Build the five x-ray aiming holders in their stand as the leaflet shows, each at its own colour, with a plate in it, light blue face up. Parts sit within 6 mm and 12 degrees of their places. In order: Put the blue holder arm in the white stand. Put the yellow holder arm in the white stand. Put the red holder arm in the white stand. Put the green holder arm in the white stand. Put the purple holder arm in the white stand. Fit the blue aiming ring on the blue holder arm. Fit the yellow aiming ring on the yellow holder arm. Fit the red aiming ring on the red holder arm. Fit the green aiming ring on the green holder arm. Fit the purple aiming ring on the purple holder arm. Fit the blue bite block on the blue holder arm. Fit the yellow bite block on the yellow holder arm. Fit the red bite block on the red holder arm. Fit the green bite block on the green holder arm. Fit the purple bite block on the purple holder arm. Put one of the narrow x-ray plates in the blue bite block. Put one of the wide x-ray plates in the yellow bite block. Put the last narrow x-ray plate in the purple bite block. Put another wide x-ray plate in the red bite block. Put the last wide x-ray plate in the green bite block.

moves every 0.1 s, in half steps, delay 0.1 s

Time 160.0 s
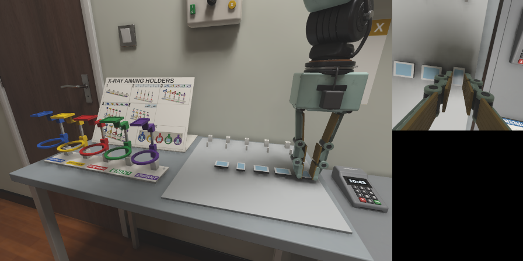C518 R571559355499600500596501473023e500389315

R500458500e499458498
R500450500e496452498
R500448500e496452498
R500454500e499456498
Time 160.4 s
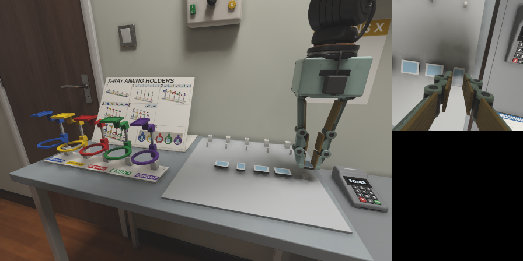C518 R571548355500600500596500473023e500379315

R500460500e500458500
R500462500e500460500
R500460500e499460498
R500462500e500462500
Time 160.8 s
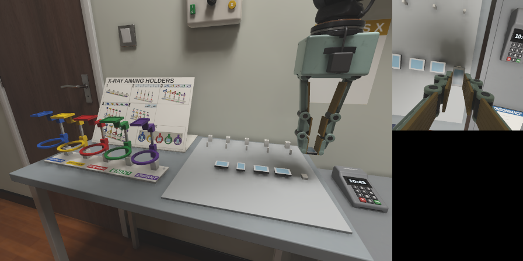C518 R571540355500600500596500473023e500370315

R499462498e500460500
R500462500e500460500
R500466500e504464502
R500480500e505472504
